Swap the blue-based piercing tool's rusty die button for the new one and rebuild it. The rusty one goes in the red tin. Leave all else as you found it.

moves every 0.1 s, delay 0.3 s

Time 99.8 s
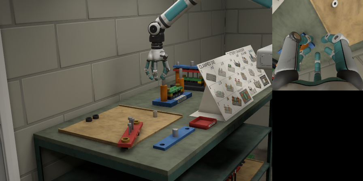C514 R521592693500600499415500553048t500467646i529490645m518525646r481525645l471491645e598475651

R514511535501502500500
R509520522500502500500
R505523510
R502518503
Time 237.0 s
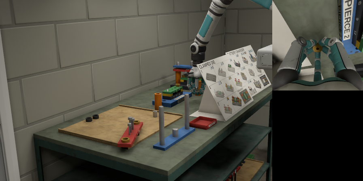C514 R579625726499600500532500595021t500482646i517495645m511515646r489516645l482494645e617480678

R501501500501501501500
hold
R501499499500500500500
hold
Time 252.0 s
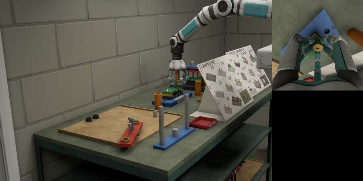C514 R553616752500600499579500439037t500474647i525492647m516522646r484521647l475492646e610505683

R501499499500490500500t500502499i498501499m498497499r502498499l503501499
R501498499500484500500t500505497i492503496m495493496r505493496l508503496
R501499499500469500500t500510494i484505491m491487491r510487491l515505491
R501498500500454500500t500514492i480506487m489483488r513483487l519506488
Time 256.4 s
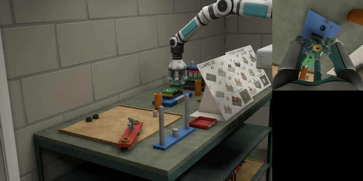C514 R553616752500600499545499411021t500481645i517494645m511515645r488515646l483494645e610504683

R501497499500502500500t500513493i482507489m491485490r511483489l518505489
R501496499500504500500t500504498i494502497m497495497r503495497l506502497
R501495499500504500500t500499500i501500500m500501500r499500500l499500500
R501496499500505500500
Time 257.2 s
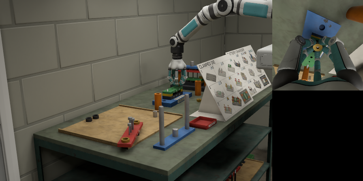C514 R553616752500600499539499408025t500480646i519493646m512517646r487516646l481494646e610504683

R501499499500551500500
R501499499500551500500t500499501i503499501l497499501
R501499500500551500500t500498501m501502501r499502500
R501499499500551500500t500498501i502500501r500502501l497500502
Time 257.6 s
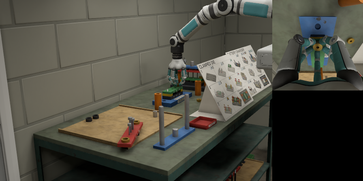C514 R553615752500600500495500400029t500477645i521493645m513518645r486518645l479493645e610504683

R502499499500551500500t500498501i502500501m501502501r500502501
R501499499500551500500m501501501
R501499500500551500500
R501499499500550500500
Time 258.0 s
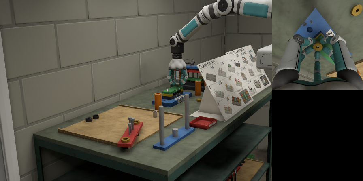C514 R553615752500600500426500432034t500475646i524492646m514520646r485520646l477492646e610504683

R501499499500550500500
R501498499500551500500
R501499500500551500500
R501499500500551500500
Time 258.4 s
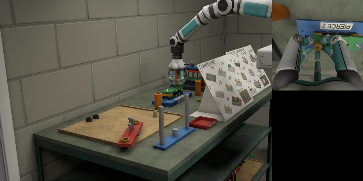C514 R553616752500600500400500502036t500474646i525492647m515521647r485521647l475492647e610504683

R501499499500551500500
R501499499500552500500
R501499499501553500500
R501499499501553500500
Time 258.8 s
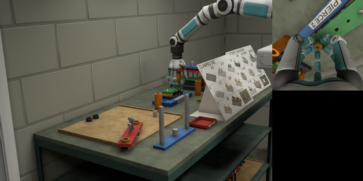C514 R553615752500600500430500571036t500474646i525492647m515521647r485521647l475492647e610504683

R501499499500553501500
R501499500500553501500
R501498500500554500500
R501498499500554500500
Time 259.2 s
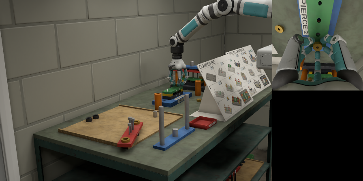C514 R553615752501600500501500600036t500474646i525492647m515521647r485521647l475492647e610504682

R501499499500553500500
R501499499500553500500
R501499500500553500500
R501499499500553500500
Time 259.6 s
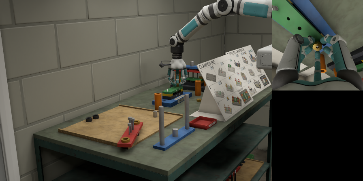C514 R553615752501600500573500568036t500474646i525492647m515521647r485521647l475492647e610504683

R502499499500553500500
R501499499500553500500
R501499500500544500500
R501499499500523500500
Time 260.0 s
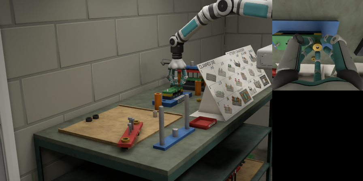C514 R553615752501600499600499495036t500474646i525492647m515521647r485521647l475492647e610504683

hold
R501499499
hold
hold
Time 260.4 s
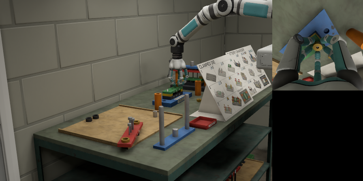C514 R553615752500600499579499439036t500474646i525492647m515521647r485521647l475492647e610504683

hold
R501500500
R501501500
hold
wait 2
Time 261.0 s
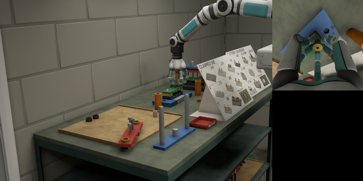C514 R553616752500600499579499439036t500474646i525492647m515521647r485521647l475492647e610504683

R501498499501498500500t500503500i497501500m498497500r502497500l503501500
R501499499501496500500t500505500i495502500m497496500r503496500l505501500
R501499499500495500500i495502500m497496500r503496500
R501499499500495500500t500505500i495502500m497495500r503496500l505501500
R501499500500491501500t500502499i496501498m498496498r503497498l504501498
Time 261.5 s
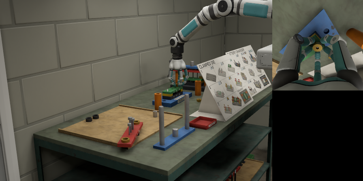C514 R553616752500600500580500440035t500475646i524492647m515521647r485521647l476492647e610504683

R501499499500484501500t500508496i487504493m492490493r508489493l512504493
R501499499500469500500t500513492i480506487m488484487r513483487l520507487
R501498500500454500500t500513493m489485489l519507489
R501497500500448500500t500513493i479506488m489484489r513484488l519507489
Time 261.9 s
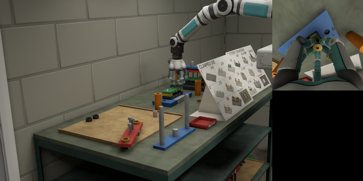C514 R553616752500600500586500448025t500480646i520494647m512516647r488517647l481493647e610504683

R501497499500447500500t500515492i477507486m487482487r515482486l522508486
R501497499500446500500t500517490i475507484m486480485r517480484l525508484
R501497499500446500500t500517489i474508482m485479483r517479482l525508482
R501497500500447500500l525508483
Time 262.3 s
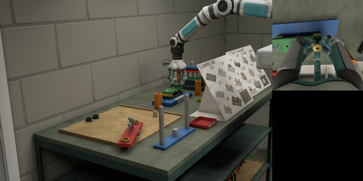C514 R553616752500600500600500506021t500482645i518495645m510515645r488515645l482494645e610504683

R501497500500447500500r517480483
R501497500500446500500
R501497500500446500500
R501497500500447501500
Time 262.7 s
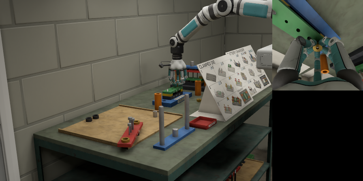C514 R553616752501600500564500576020t500482645i518494646m510514645r488514645l482494645e610505683

R501497500500447501500
R501497500500448500500
R501497500501449500500
R501497500501449500500
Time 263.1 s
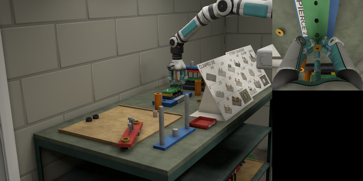C514 R553616752500600500489500599020t500482645i518494646m510514645r488514645l482494645e610504683

R501497500500449500500
R501497500500449500500m485480484r518480483l525507483
R501497500500449500500
R501497500500449500500
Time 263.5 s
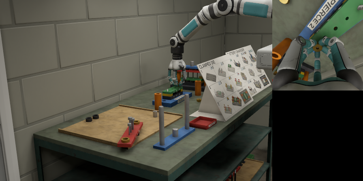C514 R553616752500600501423500563020t500482645i518494646m511514645r488514645l483494645e610504683

R501497500500449500500
R501497500500449500500
R501497500500449500500
R501497500500449501500
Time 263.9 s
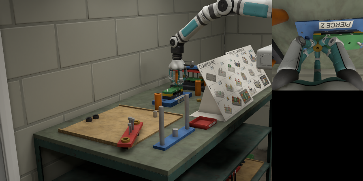C514 R553616752500600500400500492020t500482645i518494646m511514645r489515645l483494645e610504683

R501497500501449501500
R501497500501449500500
R501497500500449500500
R501497500500449500500
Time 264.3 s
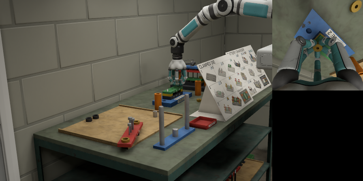C514 R553616752500600499434499425020t500482645i518494646m511514645r489515645l483494645e610504683

R501497500500448500500t500517490r519480482
R501497499501455500500
R501497499501476500500
R501497499500493500500
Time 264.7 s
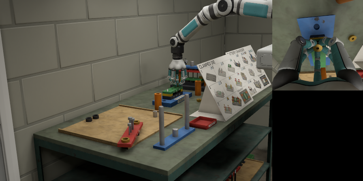C514 R553616752500600499505499400020t500482645i518495645m511515645r488515645l483494645e610504683

hold
hold
hold
hold
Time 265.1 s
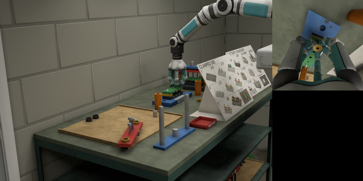C514 R553616752500600500545500411020t500482645i518494646m511514645r489515645l483494645e610504683

R501496499
R501495499r519481482l526506483
hold
hold
R501498499
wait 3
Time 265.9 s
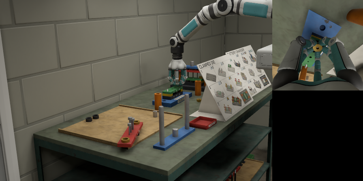C514 R553616752500600500545500411020t500482645i518494646m511514645r489515645l483494645e610504683

R501497499500502500500t500512493i481507488m489485490r514486489l519504489
R501495499500504500500t500504498i494502497m497495497r504496497l506501497
R501495499500504501500t500499500i501500500m500501500r499500500l499500500
R501496500500505501500r499500500
R501496500500510500500t500500499m499501499r500500499
